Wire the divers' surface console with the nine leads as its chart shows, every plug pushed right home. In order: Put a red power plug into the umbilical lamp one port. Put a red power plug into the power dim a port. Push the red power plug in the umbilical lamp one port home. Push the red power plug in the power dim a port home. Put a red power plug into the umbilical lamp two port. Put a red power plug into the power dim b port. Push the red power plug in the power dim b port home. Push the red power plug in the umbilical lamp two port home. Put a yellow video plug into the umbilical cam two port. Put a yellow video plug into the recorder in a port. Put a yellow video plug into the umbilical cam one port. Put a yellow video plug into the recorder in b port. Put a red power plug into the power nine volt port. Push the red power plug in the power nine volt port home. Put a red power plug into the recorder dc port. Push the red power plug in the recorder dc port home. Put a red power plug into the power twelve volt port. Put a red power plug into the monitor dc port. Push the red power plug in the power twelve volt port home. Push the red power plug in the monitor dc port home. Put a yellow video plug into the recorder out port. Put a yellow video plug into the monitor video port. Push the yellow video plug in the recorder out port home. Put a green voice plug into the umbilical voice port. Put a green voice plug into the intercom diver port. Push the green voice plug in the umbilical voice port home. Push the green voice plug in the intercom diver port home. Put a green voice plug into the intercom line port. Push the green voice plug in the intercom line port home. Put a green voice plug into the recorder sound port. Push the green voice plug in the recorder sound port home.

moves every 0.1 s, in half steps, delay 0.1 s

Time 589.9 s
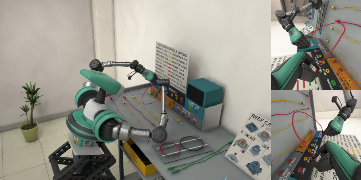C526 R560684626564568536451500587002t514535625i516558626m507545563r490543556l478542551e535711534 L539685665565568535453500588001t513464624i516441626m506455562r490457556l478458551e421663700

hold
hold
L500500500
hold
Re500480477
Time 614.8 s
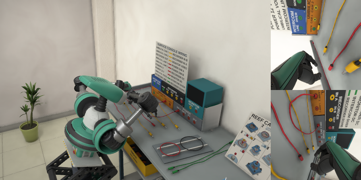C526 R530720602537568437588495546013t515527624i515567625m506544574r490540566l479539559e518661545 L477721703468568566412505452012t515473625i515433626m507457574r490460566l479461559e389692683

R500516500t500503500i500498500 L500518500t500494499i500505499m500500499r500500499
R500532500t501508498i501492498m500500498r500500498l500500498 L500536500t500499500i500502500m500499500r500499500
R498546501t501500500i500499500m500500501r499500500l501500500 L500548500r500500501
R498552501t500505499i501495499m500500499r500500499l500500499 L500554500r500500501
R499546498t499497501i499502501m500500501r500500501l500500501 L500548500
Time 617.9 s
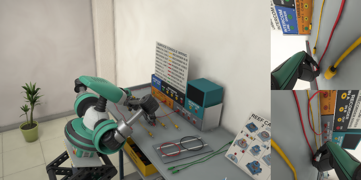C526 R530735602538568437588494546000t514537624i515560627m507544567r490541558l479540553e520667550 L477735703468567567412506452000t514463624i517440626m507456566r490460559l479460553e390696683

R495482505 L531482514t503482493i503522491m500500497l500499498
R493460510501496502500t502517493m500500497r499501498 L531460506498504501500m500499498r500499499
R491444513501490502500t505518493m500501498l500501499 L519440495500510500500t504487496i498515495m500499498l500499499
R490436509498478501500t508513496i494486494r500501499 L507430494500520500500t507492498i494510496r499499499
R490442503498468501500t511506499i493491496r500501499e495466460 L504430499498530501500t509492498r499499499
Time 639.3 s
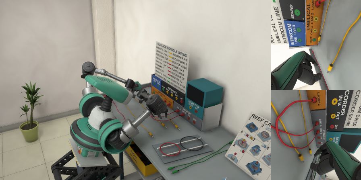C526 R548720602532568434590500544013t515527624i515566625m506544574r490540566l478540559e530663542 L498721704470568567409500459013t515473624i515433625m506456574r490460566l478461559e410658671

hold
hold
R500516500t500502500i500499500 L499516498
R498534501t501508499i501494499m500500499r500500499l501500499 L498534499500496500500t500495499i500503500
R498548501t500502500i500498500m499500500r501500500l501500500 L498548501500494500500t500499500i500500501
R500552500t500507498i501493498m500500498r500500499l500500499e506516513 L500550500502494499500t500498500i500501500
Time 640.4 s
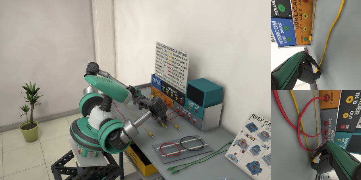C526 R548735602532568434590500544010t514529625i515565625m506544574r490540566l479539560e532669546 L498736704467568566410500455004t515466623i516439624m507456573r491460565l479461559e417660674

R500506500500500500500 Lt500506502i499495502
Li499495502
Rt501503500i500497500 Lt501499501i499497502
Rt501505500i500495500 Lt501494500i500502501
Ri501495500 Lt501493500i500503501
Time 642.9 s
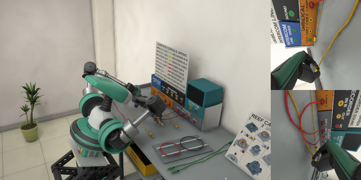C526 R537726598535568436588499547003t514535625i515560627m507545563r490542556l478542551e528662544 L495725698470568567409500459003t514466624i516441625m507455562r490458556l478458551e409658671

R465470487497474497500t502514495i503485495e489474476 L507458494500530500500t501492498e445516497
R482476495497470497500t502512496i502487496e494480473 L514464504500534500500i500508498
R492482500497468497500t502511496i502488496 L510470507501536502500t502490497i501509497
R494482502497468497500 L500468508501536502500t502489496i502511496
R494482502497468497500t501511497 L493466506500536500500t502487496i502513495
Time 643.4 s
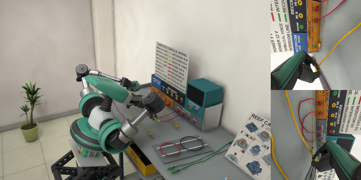C526 R532719597553565446572498569003t515535625i516560626m507545563r490543556l478542550e527657536 L498715699491568573401500488003t515466624i516441625m507455562r490457556l478458551e395666671

R496480501499468496500 L484468502500536500500t501489497i501511497
R498482501499468496500 L477470500500536500500t501492498i501507498e437526474
R497482503497468497500 L472468496500538500500
R498482507497468497500 L466466491501536502500t501491498i501509497
R497482511499466496500e514508463 L464468483502536501500
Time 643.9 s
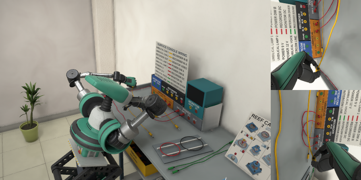C526 R532714599569562463549498587003t515535625i516559626m507545563r490543556l478542550e528656527 L493707698516568571402500522003t514466624i516441626m507455562r490457556l478458551e378673664

R499482513499466496500e523522464 L466470476500536500500t502489497i502511496
R503482518499468496500e529532469 L474474468500536500500t502487496i502513496
R506484521497468497500e523528471 L484478459500536500500t502485495i502514495
R511484526497468497500 L497482451501538502500t502483494i503516494
R515482525499468496500t501513496 L506486446501538502500t502482493i503518492
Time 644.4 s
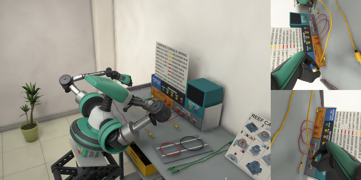C526 R533709605580559484521498598003t515535625i516559626m507545563r490543556l478542550e534662518 L488700689540567563415501553002t515466624i516441626m507455562r490457556l478458551e369682660

R519482522499468496500t502515495i502486495 L513490442501536502500
R521482517499466496500t502516495i502484495 L517490441501536502500t502482494i503518493
R524484512499466496500t502518494i502482494 L527490447500536500500t502485495i503515495
R527484507499468496500t502520493i503480493 L537488454500536500500t502487496i502513496
R531484498499468496500t503521492i504478492 L555486458500536500500t501492498i500508497
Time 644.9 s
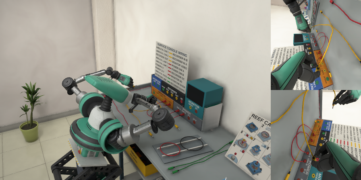C526 R539705610583555508491499600002t515536625i515560627m507545563r490543556l478542550e537668506 L495697674558567547437500578003t514466624i517442626m507455562r490457556l478458551e375690669

R534482488499466496500e498534426 L567484458500532500500
R535482478499466498500e491536417 L578484459500524500500
R535482469501468498500t502520492i503478491e487540416 L581482463500516500500
R528480461501468498500 L581482463499510498500
R523478456501466496500t502514495i501483494 L582482460t502489497i502510497
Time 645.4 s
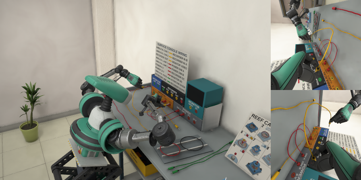C526 R547700605578553533462500592001t515536624i519559627m507545563r490543556l478542550e534678485 L515693663566567534454500589003t514467624i516441625m507455562r490457556l478458551e410708688

R526472461501468496500t503516494i500482493 L580482461t502488496i502512496
R536466471501474498500t504519493i500480492 L581480463500500500500t502486495i502513495
R547464483501482498500t504518494i501483493 L582482466t502484495i502515494
R553464489499490498500t503511497i501488496 L583484468t502483494i503517493e589484485
R558466492500496500500i502489497 L583484468t502482494i503518493
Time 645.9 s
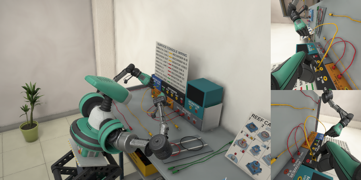C526 R558691599572550548444500583002t516535625i515559626m507545563r490543556l478542550e531684475 L537688654566567534454500589003t515466624i516442625m507455562r490457556l478458551e440709687

R557468494 L578482468
R548474495 L567486473i503517493
R534478497 L550488480
R516488499499500498500 L526492489
Lt502485495i503515495
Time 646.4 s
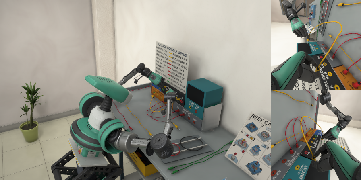C526 R569685598571550549444500583002t516535625i516560627m507545563r490543556l478542550e532684478 L552685647566567534454500589002t514466624i516442625m507455562r490457556l478458551e455705681

L500498500t501490497i501509497
Lt501492498i501508498
L500500500
Rt500511496 B500501500
B498507500
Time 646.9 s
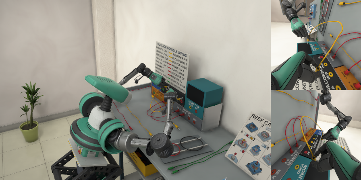C526 R569685598572550549444500583002t516535625i516560627m507545563r490543556l478542550e532684478 L552685647566567534454500589003t514466624i516441626m507455562r490457556l478458551e455705681

B496519501
B493533501
B491544502
B489550502
B489551502
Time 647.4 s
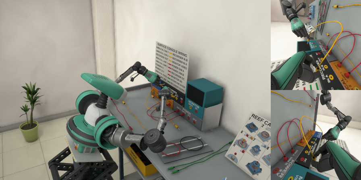C526 R557685613571550549443500582002t516536624i516560627m507545563r490543556l478542550e521684492 L540685662566567534454500589003t514466624i516441626m507455562r490457556l478458551e443705695

B490546501
B492538501
B494526501
B497513501
hold
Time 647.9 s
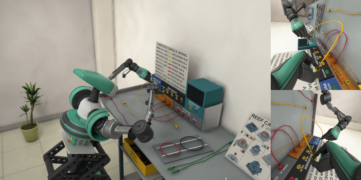C526 R544684627571550549443501582002t516536624i516560627m507545563r490543556l478542550e510684506 L527685677566567534454501589003t514466624i516441626m507455562r490457556l478458551e431705709

hold
hold
hold
hold
hold
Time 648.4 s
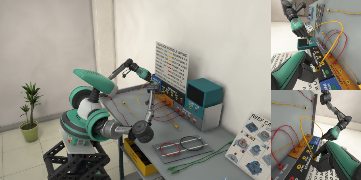C526 R545685627571550550443500582002t516536624i516560627m507545563r490543556l478542550e510684506 L528685676566567534454500589003t514466624i516441626m507455562r490457556l478458551e431705709

hold
hold
Rt500510497
hold
hold
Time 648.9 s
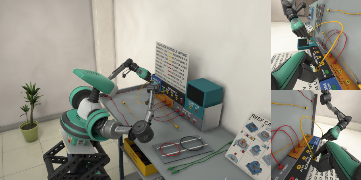C526 R545685627571550550443500582002t516535624i516560627m507545563r490543556l478542550e510684506 L528685676566567534454500589003t514466624i516441626m507455562r490457556l478458551e431705709

R498492499 L498492499
R496478499e508508506 L495478497e504492491
R493460498501500498500e511506509 L495460497501500498500e504478484
R495448495e508494512 L495444497e503464481
R495446497e506488515 L495446497e505460480
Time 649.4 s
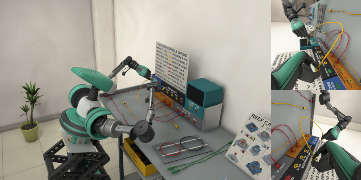C526 R544677626572549550443500582002t515535624i516560627m507545563r490543556l478542550e511684508 L527677676567566535454500589003t514466624i516441626m507455562r490457556l478458551e432700706

R498452501e502482514 L498452499e501460481
R502460501e499478511 L500462500e495462483
R500460500e496476509 L501460502e493458483
R500458500e494474510 L500456500e493456483
R498460501e494474510 L500458500e493456483
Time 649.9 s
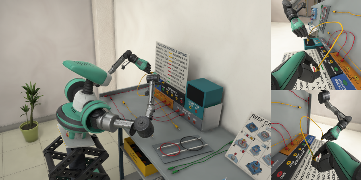C526 R544664626572549550443500582002t515535624i516560627m507545563r490543556l478542550e511678511 L527665676567566535454500589003t514466624i516441626m507455562r490457556l478458551e431689702

R501462502e495476512 L502462501e493458483
R502464501e496480516 L504464501e495460483
R505470503e494486516 L504470501e495464483
R503482503499500502500e494494516 L502482501499500502500e494476485
R502496501e498508515 L502496501e499492490
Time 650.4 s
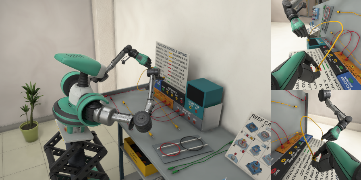C526 R545656626571549550443500582002t515535624i516560627m507545563r490543556l478542550e510674515 L528656676566566534454500589003t514466624i516441626m507455562r490457556l478458551e429679697

Re501514510
L502504501
hold
hold
L496494499
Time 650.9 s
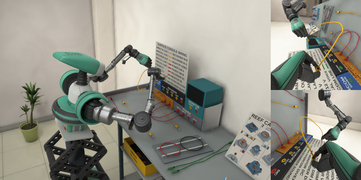C526 R545657627571550549443500582002t515535624i516560627m507545563r490543556l478542550e510676516 L528657676566567534454500589003t514466624i516441626m507455562r490457556l478458551e429680697

hold
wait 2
R500498500
hold
hold
Le487482512
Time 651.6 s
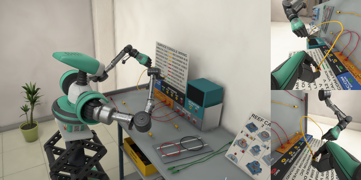C526 R545656626571550549443500582002t515535624i516560627m507545563r490543556l478542550e510676516 L528657676566567534454500589003t514466624i516441626m507455562r490457556l478458551e429680697

Le472462525
Li501510496e464452527
Le465452522
Lt501492498i501509497e466450518
L499498498e468452513
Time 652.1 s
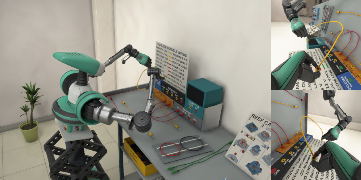C526 R545656627571550549443500582002t515535624i516560627m507545563r490543556l478542550e510676517 L528657676566567535454500589003t514467625i516442625m507455562r490457556l478458551e421668703

Lt501490497e471448508
Lt501492497i501508497e471450506
Lt501492498e476462505
hold
hold
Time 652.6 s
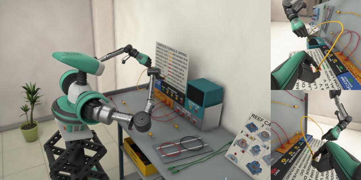C526 R545657626571550549443500582002t515535624i516560627m507545563r490543556l478542550e510676516 L528657676566567535454500589004t514467624i516442625m507455562r490457556l478458551e415658704

hold
hold
hold
R498512501 L500520500
R500526500 L500546500e488516508
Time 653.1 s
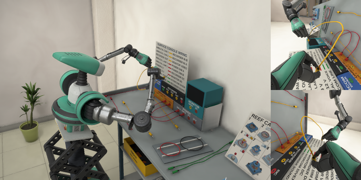C526 R545657627571550550443500582002t515535624i516560627m507545563r490543556l478542550e510676516 L528658676566567534454500589004t514467625i516442625m507455562r490457556l478458551e415659704

R500542500 L500572500e484526511
R500554500 L500586500e482532511
R500564500 L500598500499500502500e484534509
R501566498 L501598498e485532506
R499568498 L499596498
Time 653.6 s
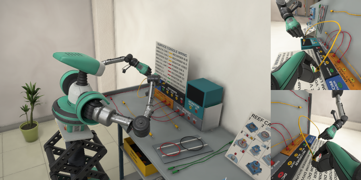C526 R545672627571549550443500582002t515535624i516560627m507545563r490543556l478542550e507681511 L529681676565568534454500589004t514467625i516442625m507455562r490457556l478458551e410666707

R499572498 L500600500
R500570500 L502598499499500502500
R502568501 L502598501
R510562506 L507594502
R517556510 L512590505e507526496
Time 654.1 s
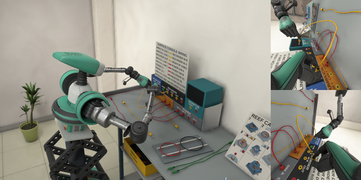C526 R546690627571550550443500582002t515535624i516560627m507545563r490543556l478542550e504688508 L529707676564569534454500589004t514467625i516442625m507455562r490457556l478458551e409677707

R527544515 L519584509
R534532517 L527576515500500500500
R532520516 L530566517
R525512514t499510497i502487496 L530550517
R520504513 L529528515500500500500t502489497i502509497
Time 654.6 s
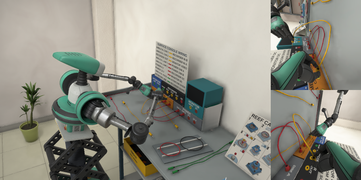C526 R554698631571550549443500582002t515535624i516560627m507545563r490543556l478542550e505691513 L536726680564569533454500589004t514467625i516442625m507455562r490457556l478458551e414683704

R517500510 L525512514t502491498i501507498
R510500506 L515500508
L505498503
L500498500500500500500i501508497
Rt502510497
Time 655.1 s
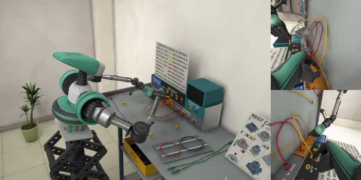C526 R556699633571550549443500582002t514535624i516560627m507545563r490543556l478542550e506692515 L540728682564569533454500589003t515467625i516441625m507455562r490457556l478458551e418685703

hold
hold
L508500500500494500500
L515502500500490500500
L512502499
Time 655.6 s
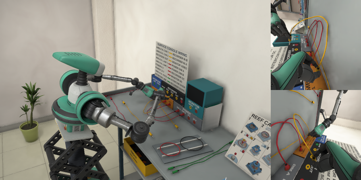C526 R556698632571550549443500582002t514535624i516560627m507545563r490543556l478542550e506692515 L541728682563569536451500587003t515467625i516441625m507455562r490457556l478458551e419684702

hold
hold
hold
Rt503511497i501488496 L500498500
Lt500491497
L502498499
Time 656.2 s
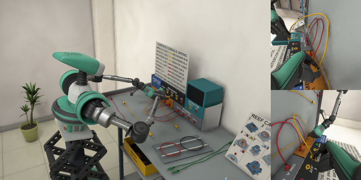C526 R556699632571550549443500582003t515535624i515560627m507545563r490543556l478542550e506692515 L542729682562569536450500587003t515467625i516441625m507455562r490457556l478458551e420684702

L502498499500498500500
L505498503
L509498504
L510498507
L508500508
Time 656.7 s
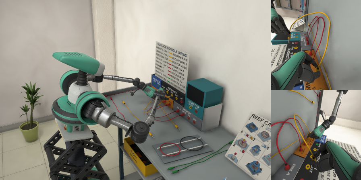C526 R556699632571550549443500582003t516535625i515559626m507545563r490543556l478542550e506692515 L544728683562569537449500586003t514466624i516441625m507455562r490457556l478458551e421685701

L508500508
L508500508
hold
Lt501490497i502510497
Lt501488496i502511496
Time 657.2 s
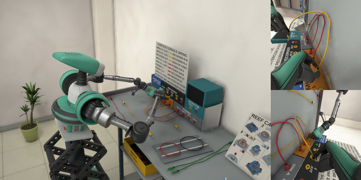C526 R556698632571550549443500582003t516535625i515559626m507545563r490543556l478542550e506692515 L545729684562569537449500586003t514467624i516442625m507455562r490457556l478458551e422685700

Lt501486496i502513496
L503498503t502481494i503517494m500500501
Rt500511497 L510498506499498498500t503473489i504526488l500500501
L515498508499496498500t503472488i504527487e513490496
Re501492498 L519500509501494498500t503471487i503528486e515492494
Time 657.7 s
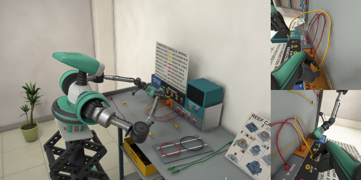C526 R556698632571550549443500582003t515535625i515559626m507545563r490543556l478542550e506692515 L546729684562569537448500586002t515465624i518442625m507455563r490457556l478458551e423684700

L519500509502494499500l501500500
L520498513502494499500
L523500516501496498500
L524502518
L521502515
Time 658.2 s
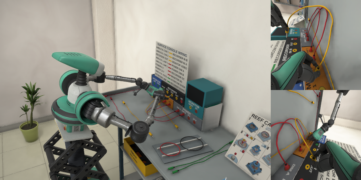C526 R556698632571550549443500582003t515535625i515559626m507545563r490543556l478542550e506691515 L550729686561569539445500584002t515465624i517442625m507455563r490457556l478458551e427684698

L514500513
L514500513
hold
hold
L512500511t502478492i502521491
L508500508t500492498i500507498
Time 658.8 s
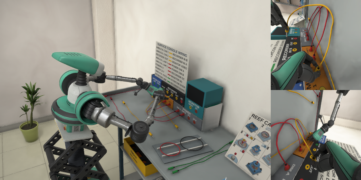C526 R556698632571549550443500582003t515535625i515559626m507545563r490543556l478542550e506691515 L550729686561569539446500584002t516466624i518443625m507455563r490457556l478458551e427684697

L505500505t499501500i499500500
L502502501500498500500t499501500i498499500
L500500500t499501500i499499500
R498498501 L495496497t500502499i500498499
R492496508498500501500 L488480493t500505499i500495499m500501502r500501501l500501501
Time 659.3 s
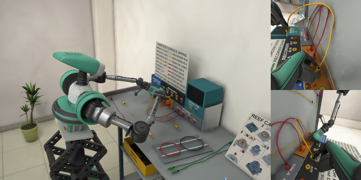C526 R557699633571550549443500582003t515535625i515559626m507545563r490543556l478542550e506691515 L550729686560569540445500583006t515468624i517440626m507455563r490457556l478458551e427684698

R486498518497500503500 L478462488t500505500i499493500m500501505r500503503l500500503
R477498529497502505500 L461446480500504500500i498495501m500502507r500502506l500501504
R470498540497504505500 L447438475500506500500t500501501m499501507r500501504l501503504
R466496547495504505500 L437432476500508500500i499500500m499500505r500500503l501503504e446468530
R463498552496504507500 L431432484500508500500r500500502e442468529
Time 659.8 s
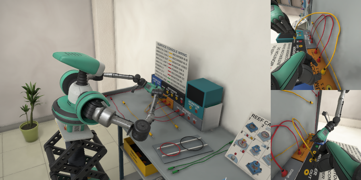C526 R551698640570553547444500583003t515535625i515559626m507545563r490543556l478542550e508691522 L541716681562568539447500585013t515473625i516433626m506457571r490460561l478461556e417678704

R461498553496504507500 L429436506500510500500m500500502r500500502e435474527
R461498555496504507500 L429440528500510500500r500500502l500500502
R463498554496504507500 L430446545500510500500m500500501r500500502
R467500553494504508500 L429448551500510500500r500500502
R483508549494504508500 L430448553499510502500r500500502
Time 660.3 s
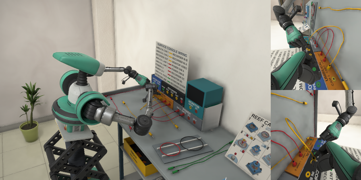C526 R541698654568560542447500585003t515535625i515559626m507545563r490543556l478542550e511691537 L523701687566568534454500589013t515473625i516433625m506457574r490460565l478462559e399673710

R504518543496504507500 L435450556499510502500
R521522531497504505500 L452464557500510500500
R529522521497502505500 L473480558500510500500
R529516513t501512497i502489497 L505502546500508500500
R524508512 L530518533500506500500e529504498
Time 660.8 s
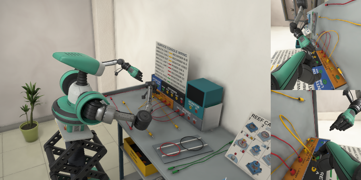C526 R544704662565566538450500587003t515535625i515559626m507545563r490543556l478542550e510691546 L511692701568568528462500593013t515473625i516433625m506457574r490460566l478461559e390673710

R521504509t501512496 L537518521
R517502508 L529508515
L515502508
L505500503
L500498500
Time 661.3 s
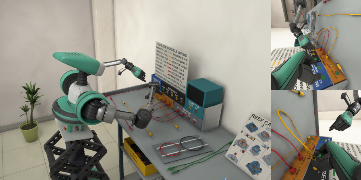C526 R549705665565566538450500587002t515536624i516560627m507545563r490543556l478542550e510691548 L518695705568568526464500593013t515473625i516433625m506457574r490460566l478461559e396674710

R500498500
hold
hold
R507500502499504502500
R514498504497506503500
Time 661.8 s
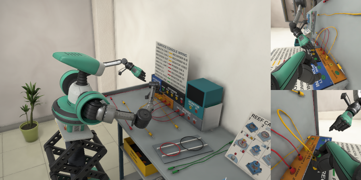C526 R549705665565566537451500587002t515536624i516560627m507545563r490543556l478542550e510691549 L518695705569568526464500593013t515473625i516433625m506457574r490460566l478461559e396674710

R511498503499506502500
R504500501
hold
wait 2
R501498502
R505498503
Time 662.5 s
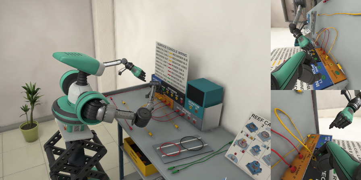C526 R551705665565567535453500588002t515536624i516560627m507545563r490543556l478542550e510690550 L518695705569568526464500593013t515473625i516433625m506457574r490460566l478461559e396674710

R507498504
R512500505
R511500503
R511498503
R511498503
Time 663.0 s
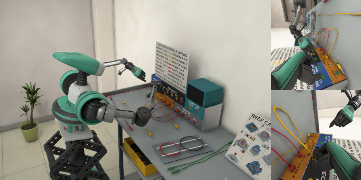C526 R553705666565567535453500588002t515536624i516560627m507545563r490543556l478542550e510689552 L518695705569568526464500593013t515473625i516433625m506457574r490460566l478461559e396674710

Rt502510497
Rt502511497i502487496
Rt502513496i502485495
Rt502515495i502483494
Rt502517494i502482493 L500500500
